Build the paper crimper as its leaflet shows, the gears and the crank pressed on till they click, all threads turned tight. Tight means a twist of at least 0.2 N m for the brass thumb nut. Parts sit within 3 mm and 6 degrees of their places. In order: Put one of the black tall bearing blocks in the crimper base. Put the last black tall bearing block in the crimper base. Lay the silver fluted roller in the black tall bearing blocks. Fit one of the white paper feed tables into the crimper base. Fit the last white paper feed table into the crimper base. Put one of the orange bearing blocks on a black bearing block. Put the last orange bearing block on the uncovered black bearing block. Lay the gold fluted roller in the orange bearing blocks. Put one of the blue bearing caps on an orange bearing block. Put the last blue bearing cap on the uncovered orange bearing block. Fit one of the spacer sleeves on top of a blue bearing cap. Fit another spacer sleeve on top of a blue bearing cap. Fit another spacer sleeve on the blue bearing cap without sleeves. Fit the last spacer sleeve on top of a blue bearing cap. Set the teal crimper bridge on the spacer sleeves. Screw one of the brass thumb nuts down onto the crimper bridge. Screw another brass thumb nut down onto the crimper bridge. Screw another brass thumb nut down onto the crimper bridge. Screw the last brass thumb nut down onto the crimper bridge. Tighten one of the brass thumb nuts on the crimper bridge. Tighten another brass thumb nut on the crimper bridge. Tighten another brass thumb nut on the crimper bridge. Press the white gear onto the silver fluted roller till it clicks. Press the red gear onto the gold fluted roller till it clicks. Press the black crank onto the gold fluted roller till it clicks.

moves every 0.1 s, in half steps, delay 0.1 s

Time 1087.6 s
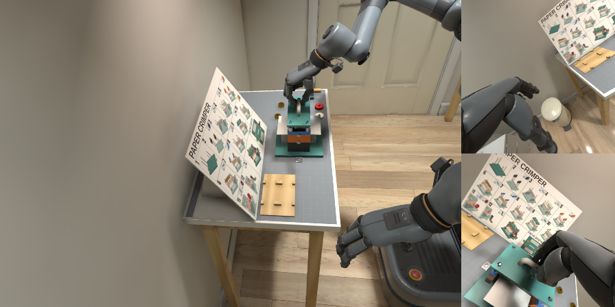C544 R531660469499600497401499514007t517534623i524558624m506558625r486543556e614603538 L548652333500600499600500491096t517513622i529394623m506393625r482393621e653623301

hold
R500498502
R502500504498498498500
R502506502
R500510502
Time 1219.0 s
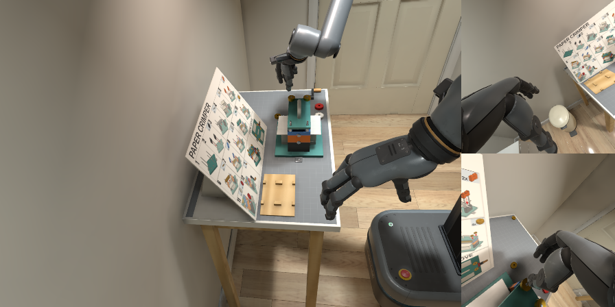C544 R523656493499600500473500596034t517521624i526572624m506572624r487540566e589562520 L538612333500600499600500491096t517513622i529394623m506393625r482393621e644583302

R485530524500442500500
R488536519500442502500 L500500500
R490538515500442502500
R493542513500442502500
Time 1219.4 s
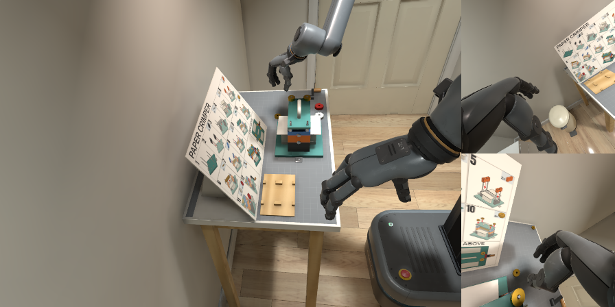C544 R519663499499600501430499572034t517521624i526572624m506572624r487540566e596564530 L538612333500600499600500491096t517513622i529394623m506393625r482393621e644583302

R493542513498442502500e524530536
R493542511498442500500e524532534
R493542509500442500500
R495542507498442502500
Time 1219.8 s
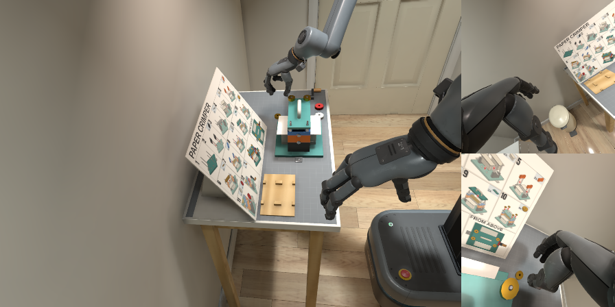C544 R517672501499600501406499535034t517521624i526572624m506572624r487540566e600570536 L538612334500600499600500491096t517513622i529394623m506393625r482393621e644583302

R497544506498442502500
R497544506498442500500
R494544505498442500500
R496544502498442502500
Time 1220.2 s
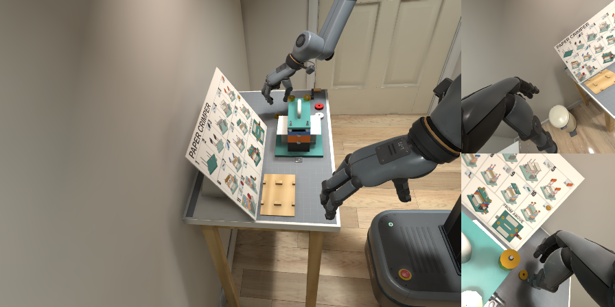C544 R517681502499600500400499492034t517521624i526572624m506572624r487540566e602577539 L538612333500600499600500491096t517513622i529394623m506393625r482393621e644583302

R496542502498442502500
R496534502498452500500
R498526502498466500500
R500514500500480500500
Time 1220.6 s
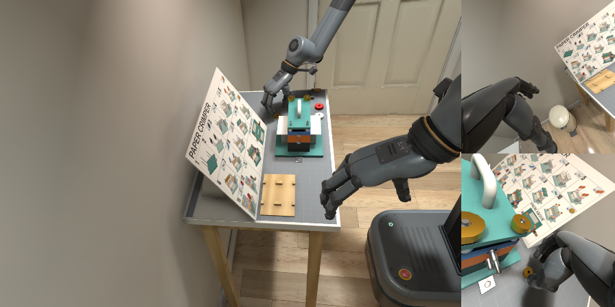C544 R516689503498600499411498454034t517521624i526572624m506572624r487540566e601585538 L538612334500600499600500491096t517513622i529394623m506393625r482393621e644583302

R500506500
hold
hold
R500514502
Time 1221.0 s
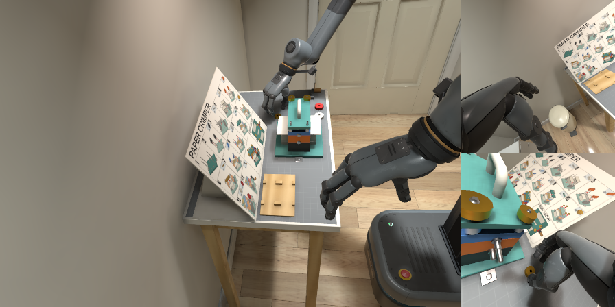C544 R516690503499600499414499449034t517521624i526572624m506572624r487540566e601586538 L538612333500600499600500491096t517513622i529394623m506393625r482393621e644583302

R500530502
R500534502
R500526502
R500516500
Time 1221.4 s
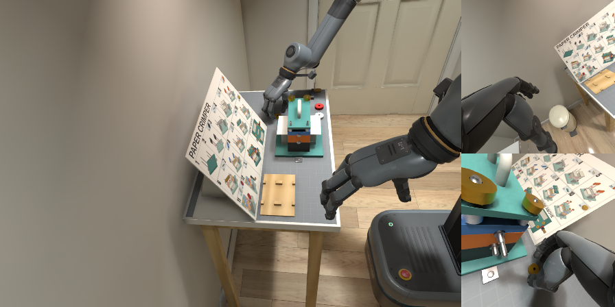C544 R516695503499600499414499449034t517521624i526572624m506572624r487540566e601590537 L538612333500600499600500491096t517513622i529394623m506393625r482393621e644583302

hold
hold
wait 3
R500498502
hold
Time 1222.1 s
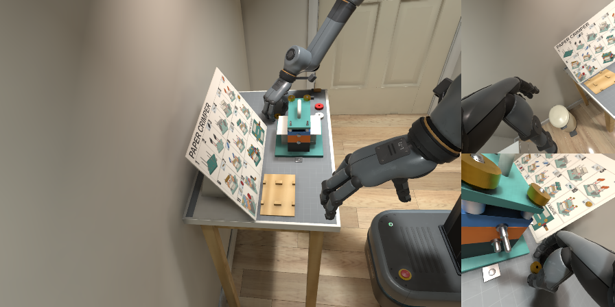C544 R516697503499600499414498450034t517521624i526572624m506572624r487540566e601592537 L538612333500600499600500491096t517513622i529394623m506393625r482393621e644583302

hold
hold
Rt500505500i500496500m500496500
hold
Ri500496500m500496500
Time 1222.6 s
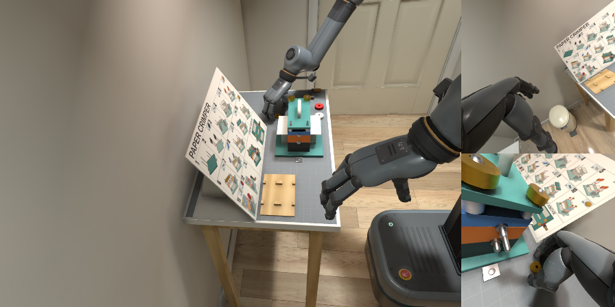C544 R516697503499600499414498450028t517524624i526570624m506569624r487540566e601592537 L538612333500600499600500491096t517513622i529394623m506393625r482393621e644583302

Rt500504500i500496500m500496500
Rt500504500i500496500m500496500
Rt500504500i500496500m500496500
Rt500504500i500496500m500496500
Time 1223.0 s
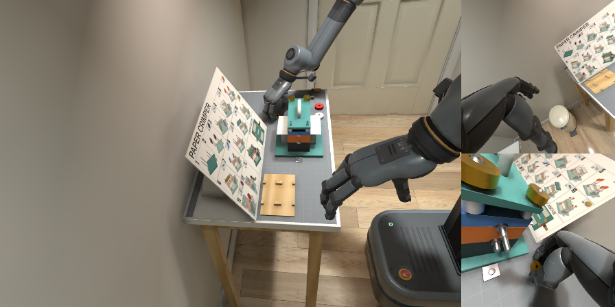C544 R516697503499600499414498450021t517528624i525566624m506565624r487540566e601592537 L538612333500600499600500491096t517513622i529394623m506393625r482393621e644583302

Rt500499500i500496500m500495500
Rt500502500i500499500m500499500
Rt501508498i500498499m500498499r500500499
Rt501515496i500497499m500497498r500500497
Rt501515496i500495499m500495498
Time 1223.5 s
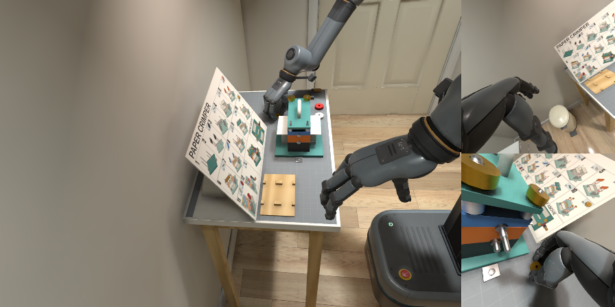C544 R516697503499600499414498450017t517530624i525564625m506564625r487540565e601592537 L538612333500600499600500491096t517513622i529394623m506393625r482393621e644583302

R500486500500496500500i499493498m500493497r500500497
R500460500500492500500r500500497
R502432496500480500500e501450508
R505410489500460500500r500500497e498436504
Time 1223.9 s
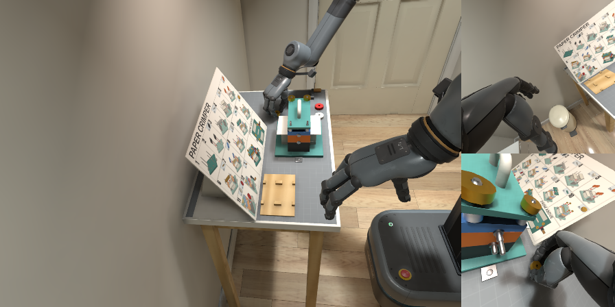C544 R516689503498600499418498443016t517531623i525564625m506564624r487540561e601586538 L538612334500600499600500491096t517513622i529394623m506393625r482393621e644583302

R504396485500448500500
R504392477498442500500r500501497
R507394469500440498500
R506396461500440498500
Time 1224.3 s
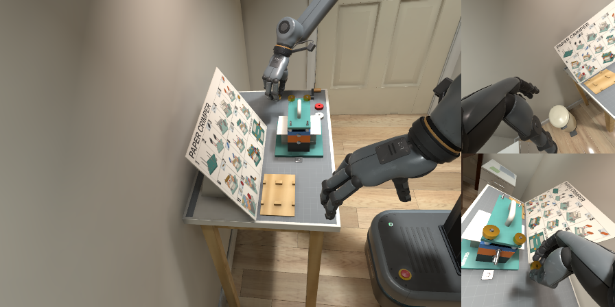C544 R517670499498600499443498418016t517531623i525564625m506564624r487541559e601575537 L538612334500600499600500491096t517513622i529394623m506393625r482393621e644582302

R506402449500440498500r500501498e483466476
R509412437500440498500e479476470
R511426422500442498500
R512442408500442500500
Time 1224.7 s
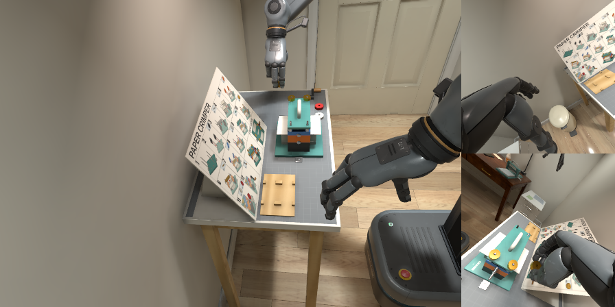C544 R519648485499600498488498401016t517531623i525564625m506564624r487542556e596566530 L538612334500600499600500491096t517513622i529394623m506393625r482393621e643583302

R511468398500440500500
R510496394500440500500
R511528400500442498500
R509556415500442498500
